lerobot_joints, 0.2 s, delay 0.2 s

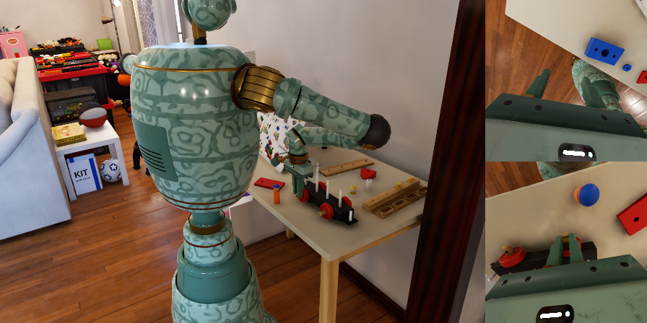R joints 64 45 -104 125 -156 90 77, 286 -168 47, 0 0 -100, 26 96 0, 13. L joints 80 86 -93 130 105 -92 73, 319 373 181, 0 0 -100, 1 -100 0, 62. Torso joints 375. Base. Camera -612 -880 711, 61 67 -43, 72 -69 -6
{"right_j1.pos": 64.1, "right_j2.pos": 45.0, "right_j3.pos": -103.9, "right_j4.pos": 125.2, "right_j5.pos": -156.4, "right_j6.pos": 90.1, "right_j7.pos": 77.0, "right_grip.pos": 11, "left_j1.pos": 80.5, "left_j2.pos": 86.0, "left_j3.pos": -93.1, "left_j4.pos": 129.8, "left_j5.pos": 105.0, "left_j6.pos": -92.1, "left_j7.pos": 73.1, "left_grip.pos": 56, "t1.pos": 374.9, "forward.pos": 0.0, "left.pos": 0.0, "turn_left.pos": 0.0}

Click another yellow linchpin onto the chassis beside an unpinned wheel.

{"right_j1.pos": 64.9, "right_j2.pos": 45.4, "right_j3.pos": -103.6, "right_j4.pos": 126.3, "right_j5.pos": -156.0, "right_j6.pos": 91.0, "right_j7.pos": 76.8, "right_grip.pos": 23, "left_j1.pos": 80.5, "left_j2.pos": 86.0, "left_j3.pos": -93.1, "left_j4.pos": 129.8, "left_j5.pos": 104.9, "left_j6.pos": -92.0, "left_j7.pos": 73.1, "left_grip.pos": 56, "t1.pos": 374.9, "forward.pos": 0.0, "left.pos": 0.0, "turn_left.pos": 0.0}
